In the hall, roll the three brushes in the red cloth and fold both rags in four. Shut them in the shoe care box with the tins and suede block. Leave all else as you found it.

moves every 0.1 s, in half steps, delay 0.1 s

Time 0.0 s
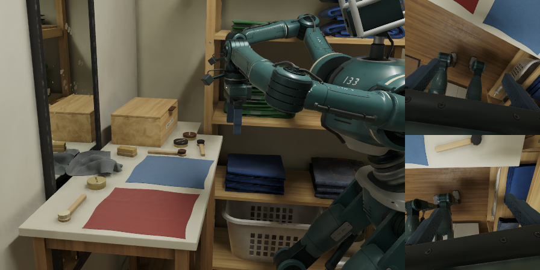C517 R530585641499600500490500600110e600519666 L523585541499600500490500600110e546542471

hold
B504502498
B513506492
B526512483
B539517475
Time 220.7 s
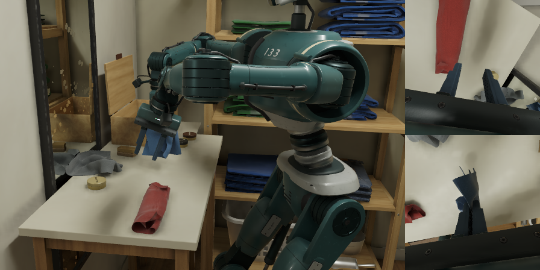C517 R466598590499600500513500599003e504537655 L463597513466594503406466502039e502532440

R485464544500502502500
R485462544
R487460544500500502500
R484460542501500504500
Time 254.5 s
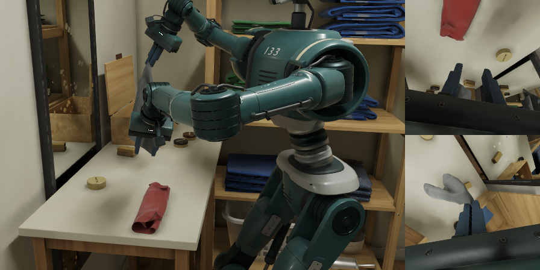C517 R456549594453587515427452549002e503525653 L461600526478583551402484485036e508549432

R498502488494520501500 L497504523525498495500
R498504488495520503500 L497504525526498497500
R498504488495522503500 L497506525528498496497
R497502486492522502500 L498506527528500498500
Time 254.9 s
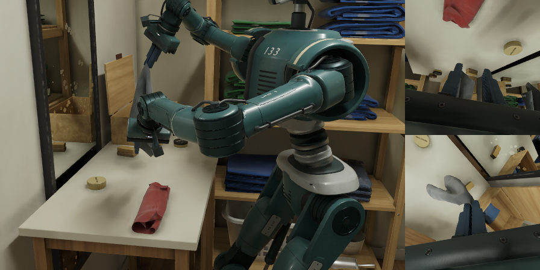C517 R456550592454587518436454561002e500523650 L460601531480573565402491481036e510557432

R497502486492522502500 L496506528527500500500
R496502489494522501500 L498504529527500502500
R496502489495522503500 L498504531527500502500
R498504488493522504500 L498506531527500502500
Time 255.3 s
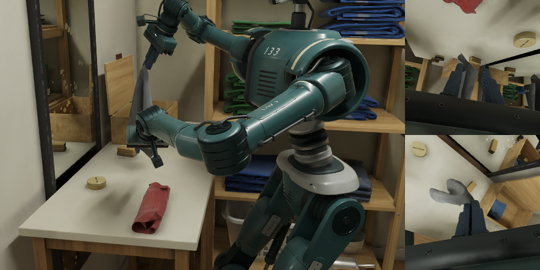C517 R455550589456588521447456573002e496522647 L460602537480559579402494480033e513566433

R497504486493522504500e491482488 L498504531527502502500
R496502489494522501500e493474485 L498506531527502502497
R496500489494520501500e495474487 L498504531527500502500
R498502488493522504500e493482487 L496506529527500502500
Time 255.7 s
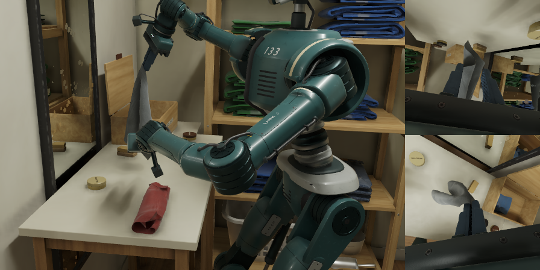C517 R454551586459588524460459582002e494518644 L460603544481542589402497480030e516577437

R498502488493522504500e493480485 L496504529528500504500
R496504489492522502500e495478485 L498506531528500504500
R496502489492522502500e497476484 L498506529527500502500
R498502488495518503500e495482485 L497506525525500503500
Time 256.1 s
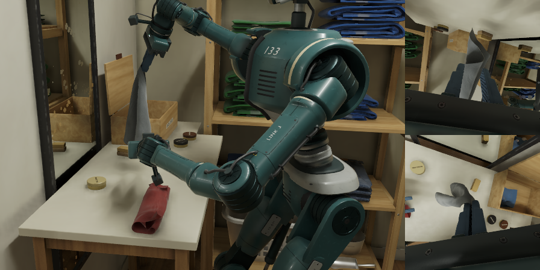C517 R453552584461589525475463590002e493513641 L459604550480523595402499480030e522590445

R498500490497516503500e493488487 L498502521521500502500
R498502492496512501500e494494491 L499502516515500501500
R499502496496508501500 L501502512509500502500
L499502506
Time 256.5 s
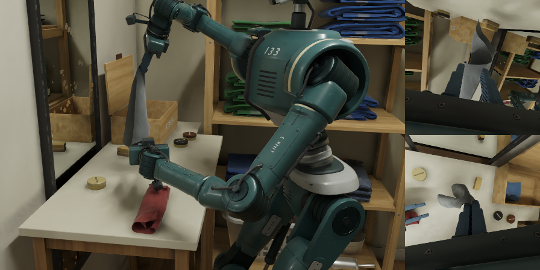C517 R453552582463589527485466593002e492512639 L459605554480510598402500480030e526597452

hold
hold
hold
hold
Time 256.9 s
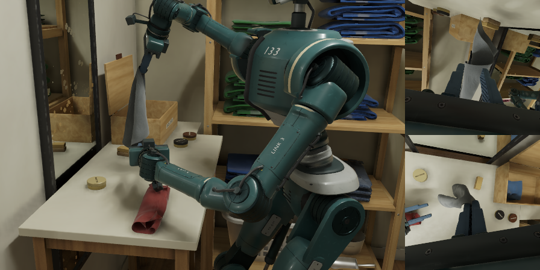C517 R453552582463589527486466593002e492512639 L459605555480509598402500480030e526597452

hold
hold
hold
hold
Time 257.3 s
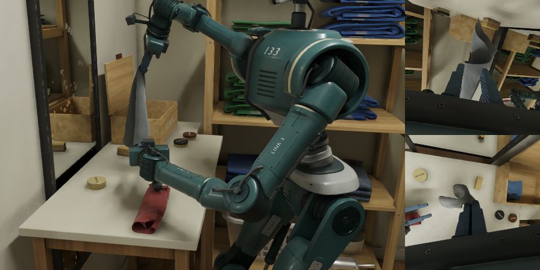C517 R453552582463589527486466593002e492512639 L459605555480509598402500480030e526597452

hold
hold
hold
hold
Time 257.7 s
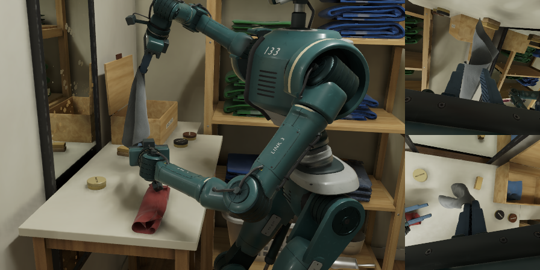C517 R453552582463589527486466593002e492512639 L459605555480509598402500480030e526597452

hold
hold
hold
hold
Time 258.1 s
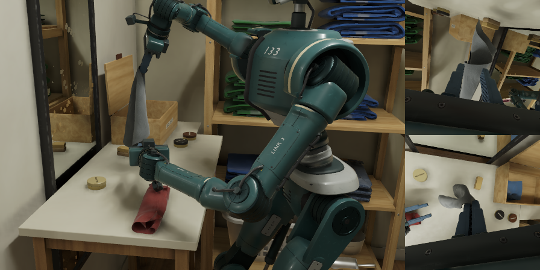C517 R453552582463589527486466593002e492512639 L459605555480509598402500480030e526597452

hold
R500500500500502500500
R500500500500504500500 L500500502
R500500500500506500500e501490496 L503498503500498500500
R500500500500510500500e502482491 L504498507500496500500
R500498500500514502500e502478489 L504498509502496500500
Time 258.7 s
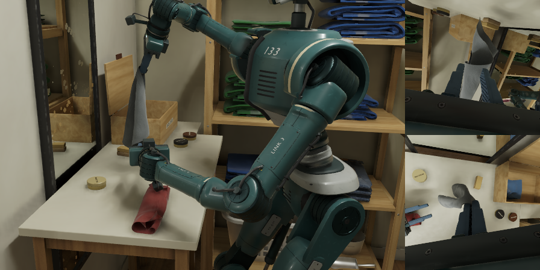C517 R453552582464589528489466593002e492510638 L459605556479509597402500479030e526597452

R500498500500518502500e501476485 L505498513502496500500
R500500500500520500500e503472483 L505498515500494500500
R500500500500522500500e505470483 L505498515500494500500
R500498500500522500500e505470483 L505496515500494500500
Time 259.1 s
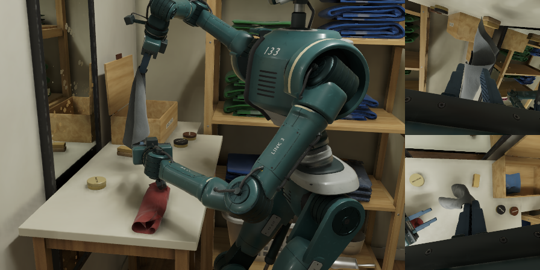C517 R453552582468589533501466594002e492504635 L460605558476508597403500476030e527598453

R500498500500522500500 L505496515500494500500
R500500500500522500500 L505498515500494500503
R500500500500522500500 L505498515500494500500
R500500500500522502500 L507498515500494500500
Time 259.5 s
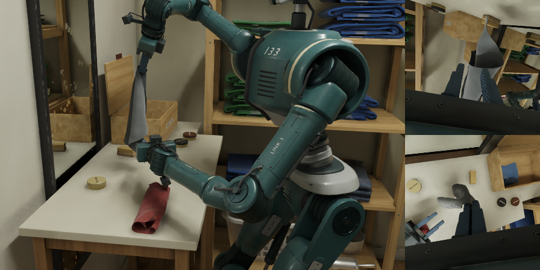C517 R453552582474589538516466593002e491501631 L461604562471508595404500471033e526598453

R500500500500522502500 L505496515500494500500
R500500500500520500500e495490487 L505498515500494500500
R500500500498520500500e501482485 L505498515500494500500
R500500500498522500500e505476485 L505498515500494500500
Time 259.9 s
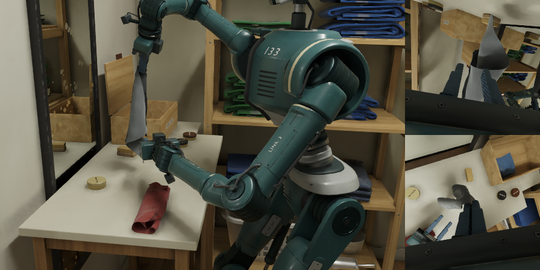C517 R453552582480589541530466589002e491499628 L462604565467508594406500467033e525596453

R500498500500520500500 L505498513
R500498500500516500500 L504498511500496500500
R500500500500512500500 L504498507
R500500500500508502500 L501500506500498498500
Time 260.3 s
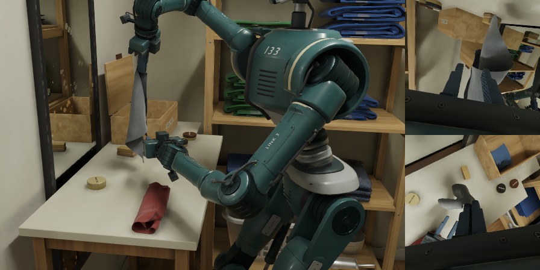C517 R453552582486589543542466584002e490497626 L463603568464508593407500464033e522594453

hold
hold
hold
hold
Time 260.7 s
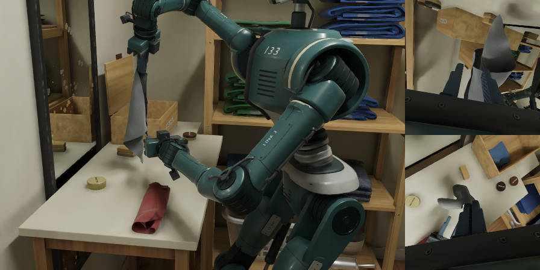C517 R453552582486589544544466583002e490497626 L463603568464509593407501463033e521593453

hold
hold
hold
hold
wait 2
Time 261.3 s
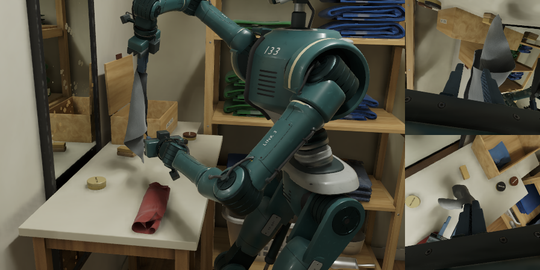C517 R453552582486589544544466583002e490497626 L463603568464509593407501463033e521593453

hold
hold
hold
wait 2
L499500504
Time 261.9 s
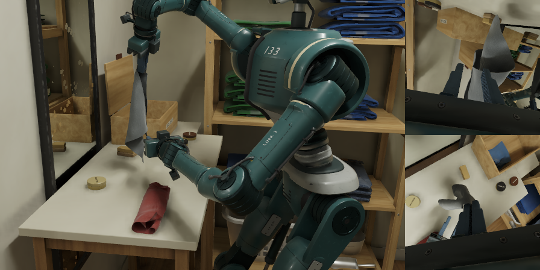C517 R453552582486589544544466583002e490497626 L463603568464509593407501463033e521593453

L496500511500500500497
L494502520
L491502524
L490502529
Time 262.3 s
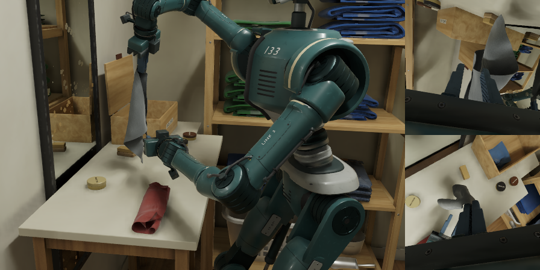C517 R453552582486589544544466583002e490497626 L462603572464508593407501464030e520593456

L488502529500498500495
L490502529
L490502529
L488504529
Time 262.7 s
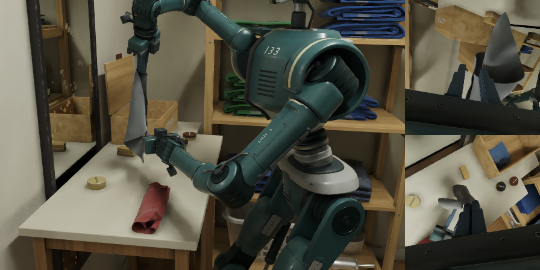C517 R453552582486589544544466583002e490497626 L460604578463508593407501463025e518593462

L488504529
L490502529
L489502527
L489502527
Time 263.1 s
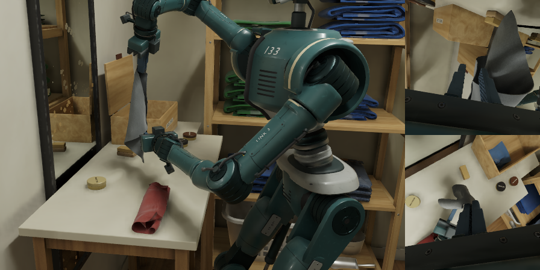C517 R453552582486589544544466583002e490497626 L457604584463508593407501463025e517594470

L489502527
L490502522
L495502513
L497500507
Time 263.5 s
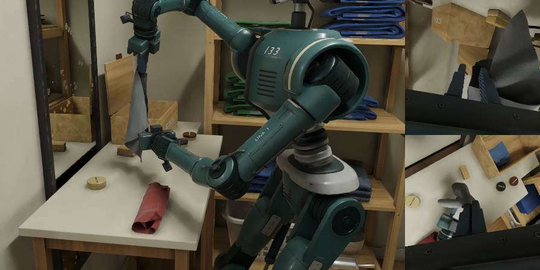C517 R453552582486589544544466583002e490497626 L456605589463508593407501463025e518595476

hold
hold
hold
hold
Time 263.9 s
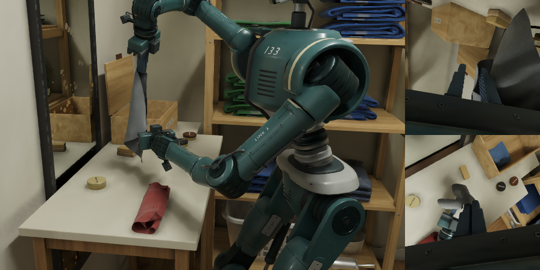C517 R453552582486589544544466583002e490497626 L455605589463508593407501463025e517595476

hold
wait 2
L500500500500500500476
hold
hold
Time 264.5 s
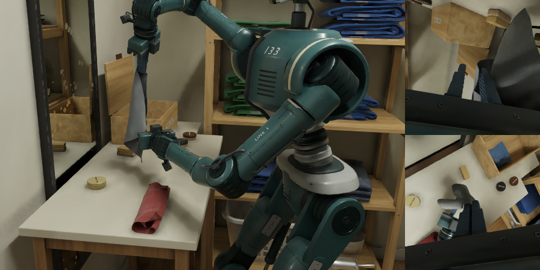C517 R453552582486589544544466583002e490497626 L455605589463508593407501463019e517595476

hold
hold
hold
hold
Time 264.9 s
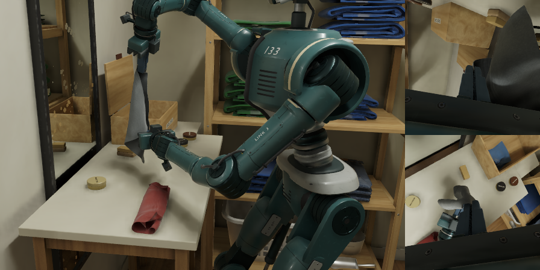C517 R453552582486589544544466583002e490497626 L455605589463508593407501463002e517595476

hold
hold
hold
hold
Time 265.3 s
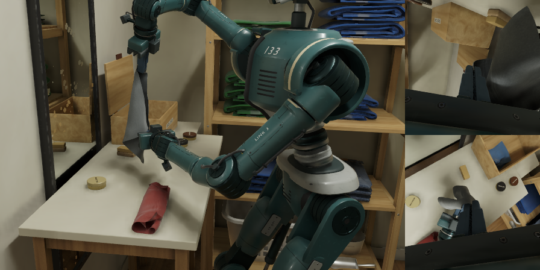C517 R453552582486589544544466583002e490497626 L455605589463508593407501463002e517595476

hold
hold
hold
hold
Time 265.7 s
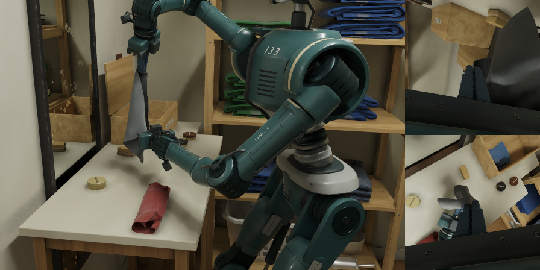C517 R453552582486589544544466583002e490497626 L455605589463508593407501463002e517595476

hold
hold
hold
hold
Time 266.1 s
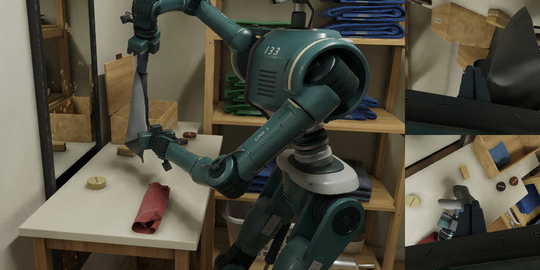C517 R453552582486589544544466583002e490497626 L455605589463508593407501463002e517595476

hold
hold
hold
hold
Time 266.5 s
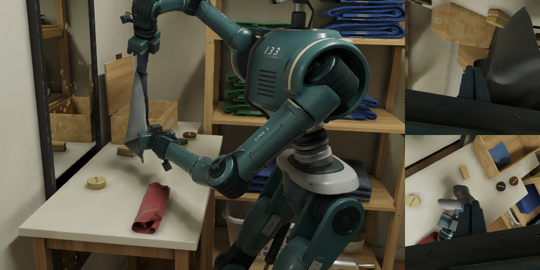C517 R453552582486589544544466583002e490497626 L455605589463508593407501463002e517595476

hold
hold
hold
hold
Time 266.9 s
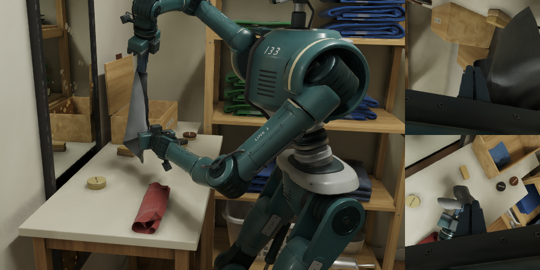C517 R453552582486589544544466583002e490497626 L455605589463508593407501463002e517595476

hold
R500500502
R501500504498502500500 L502498498498502500500
R503502505494504501500 L503496495496502499500
R506502509490508502500 L507492492491504498500
R507500513486510503500 L510490488489504496500
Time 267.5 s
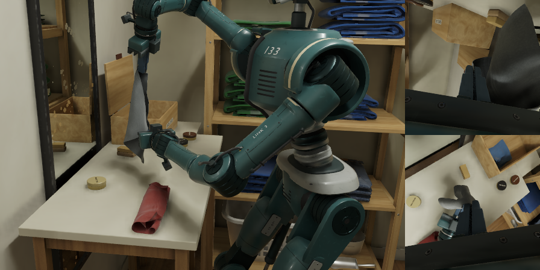C517 R453552583486590541547470583002e491498628 L456604588464512593407500464002e513590472

R508500517480512504500 L510490481485504495500
R510502520478512505500 L511490475483506495500
R513504522478514505500 L511490473480506494500
R513502522478514505500 L513488475480506494500
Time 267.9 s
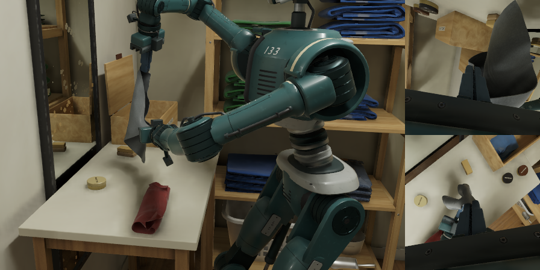C517 R456552587487595528555483582002e496502638 L458601583468523592406500467002e498563466

R510502520477514505500 L511486475480504494500
R510502520477514505500 L513488477480506494500
R511502522478514505500 L514488479483506495500
R510502520478514505500 L514486479483506495500
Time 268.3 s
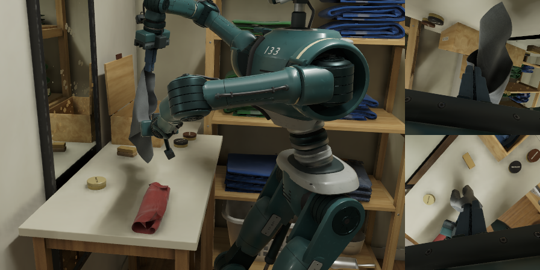C517 R458553591485598514563499577002e503510647 L461598578472537589404499470002e494543466

R512504518478514503500 L512486477482506494500
R512504516478516503500 L512486479480506494500
R511504514480516500500 L510486479481506496500
R511506512481516498500 L510486481483508497500
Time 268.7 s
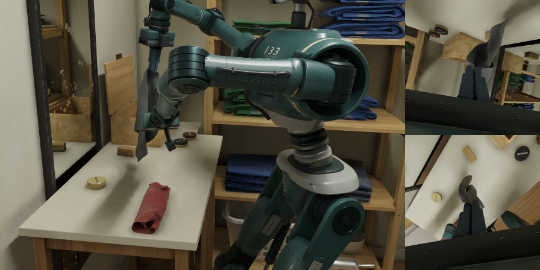C517 R460553595485599500571511569002e509518654 L463595573477549584403499474002e494528467

R510506508481516496500 L508486480483508497500
R509508506480516494500 L506486480483508497500
R511508506480518494500 L506486482483506497500
R512508508480518494500 L506486482483506497500
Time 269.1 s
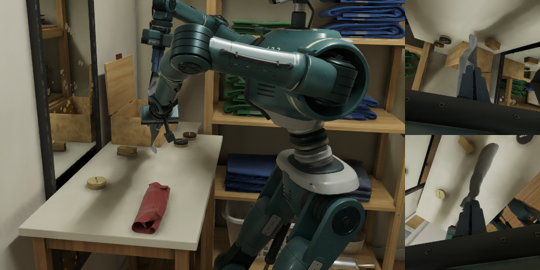C517 R463555596488598487580517558002e514524658 L465592569482560578402498479002e496519467

R511508506480518494500 L508486482483508497500
R511508506480518494500 L508486480483508497500
R511508506480516494500 L508486480483506495500
R509508506481516496500 L508486482483506495500
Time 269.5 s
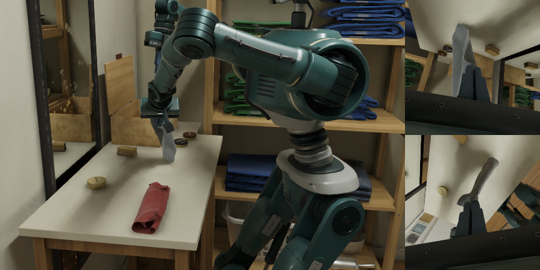C517 R465556598490596475587521544002e519531661 L466589565487569571401498484002e498512467

R509508506480518494500 L508486482483508497500
R511508506480518494500 L506486482483508497500
R511508506480518494500 L506484482483508497500
R511508506480516494500 L506486482483508497500
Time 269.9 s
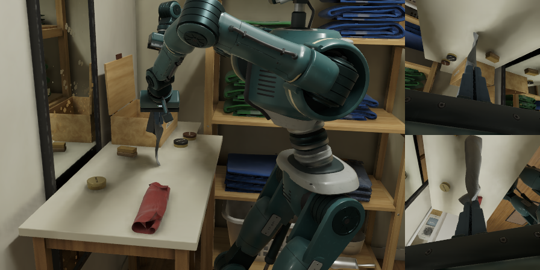C517 R467558599489592462593523530002e524539663 L468586561492578562401499489002e500507468

R511508506480516494500e528544504 L506486482483508497500
R511510504480516494500 L506486482481506498500
R513512503480514492500 L508484482481506498500e516468519
R515514503479514490500 L509484484480508500500e516472519
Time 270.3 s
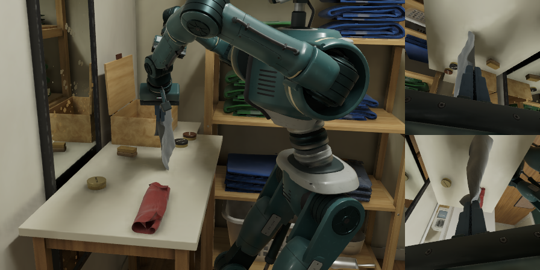C517 R470560600489586450596521516002e530548664 L469583557496585552400499494002e502501470

R515516501478512490500 L507482484480508500500e514476519
R516516499478512490500 L505480485480508500500e513476522
R516518499477510488500 L507482486480508500500
R518518496479510488500 L507482486478510501500
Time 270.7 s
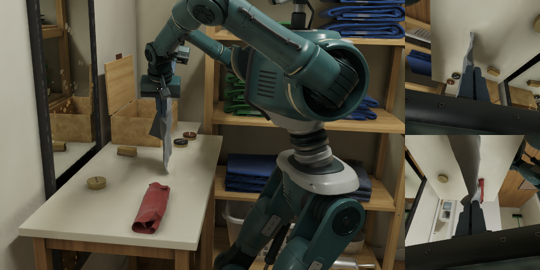C517 R473563600490578438599516505002e536557663 L471579554499592539400498500002e505496475

R516520497479510488500 L507482486478510501500
R516518499479510488500 L507482486480508500500
R516518499477510488500 L507480486480508500500
R516518499478510490500 L507482486480508500500
